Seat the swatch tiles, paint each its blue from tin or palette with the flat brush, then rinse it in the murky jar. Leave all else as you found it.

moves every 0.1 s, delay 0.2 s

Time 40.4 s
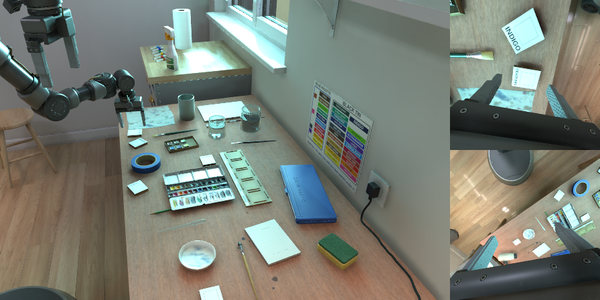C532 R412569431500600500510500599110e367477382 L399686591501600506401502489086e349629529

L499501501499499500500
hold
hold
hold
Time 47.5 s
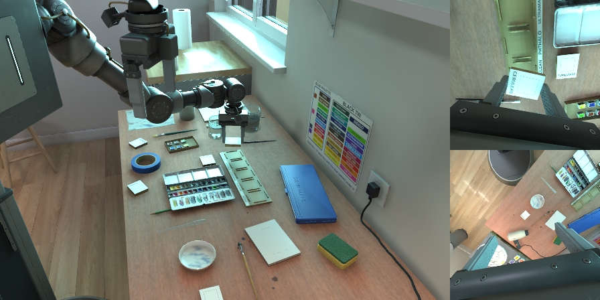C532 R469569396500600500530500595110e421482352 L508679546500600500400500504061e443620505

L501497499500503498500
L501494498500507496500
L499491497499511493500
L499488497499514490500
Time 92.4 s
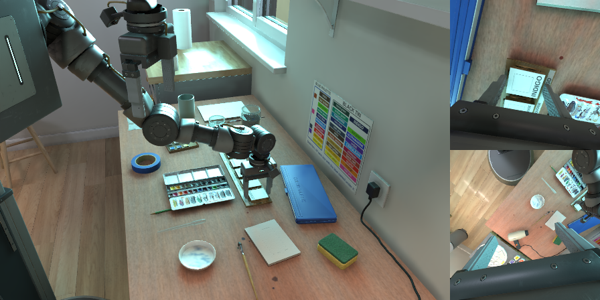C532 R469569396500600500530500595110e421482352 L528693481500600500404500472070e455619469

L499480490505515493500
L499482488506517492500
L500484488506517491500
L500484489506517491500
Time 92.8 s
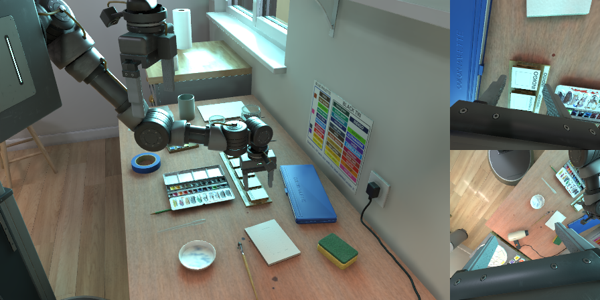C532 R469569396500600500530500595110e421482352 L528683479508600505401509487070e450623469

L500485490506516491500
L500486490506516491500
L500486490506516491500
L500485490506517491500
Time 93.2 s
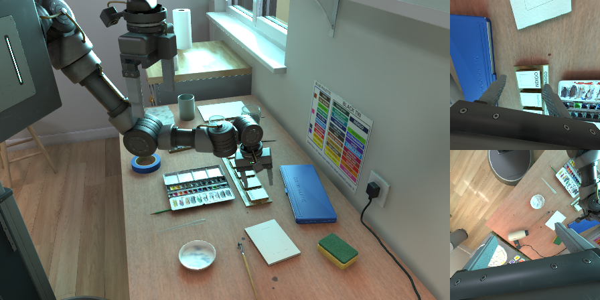C532 R469569396500600500530500595110e421482352 L528678475521597509402520509070e441629471

L500485490506516491500
L499484490506517491500
L499484489506516492500
L499483488506516492500
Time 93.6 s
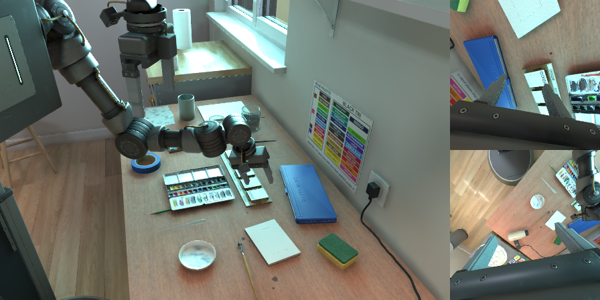C532 R469569396500600500530500595110e421482352 L528671470537592511412531536070e434633474

L499482487506516492500
L498480486506517491500
L498479485506517491500
L497478484505517492500
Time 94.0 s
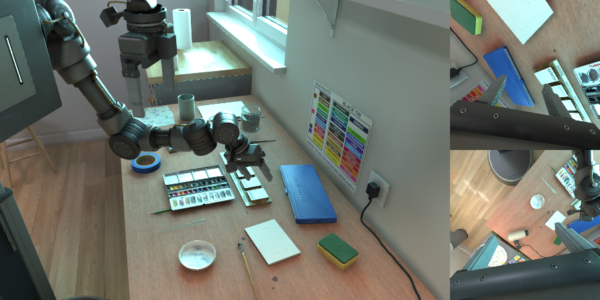C532 R469569396500600500530500595110e421482352 L528665466548587509425536555070e428635477

L497480486505515493500
L497484489504511495500
L498491494502506497500
L500496497
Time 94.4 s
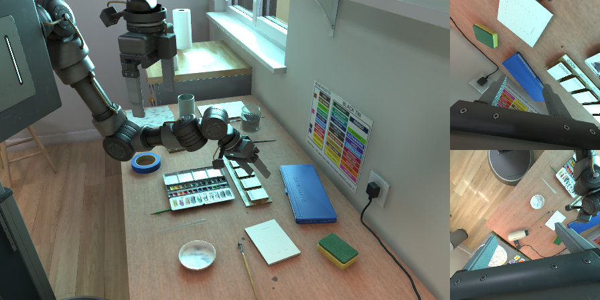C532 R469569396500600500530500595110e421482352 L526655459560580502446538575070e423637477

L500499499500501499500
hold
L500500500500500500500
hold
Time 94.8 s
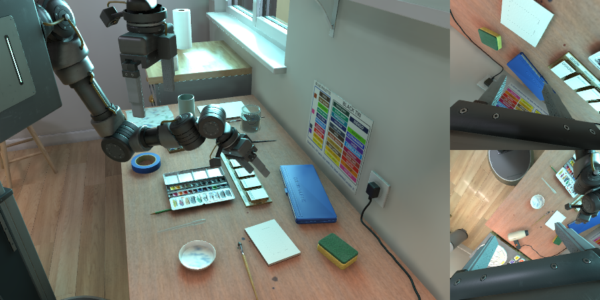C532 R469569396500600500530500595110e421482352 L526654458562578501450539577070e422637477

R500501501
R501503503501502500500
R502505506503504500500
R503508508505507500500
R504511512507509500500
R504514515509511500500
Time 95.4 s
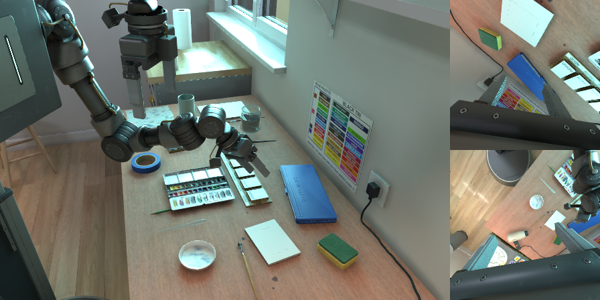C532 R469570397500600502532499595110e422483351 L526654458562579501450539577070e422638477

R505515519511514501500
R506516522513517502500e516521483
R506516525515520503500e517524482
R506516528517523504500e519529481
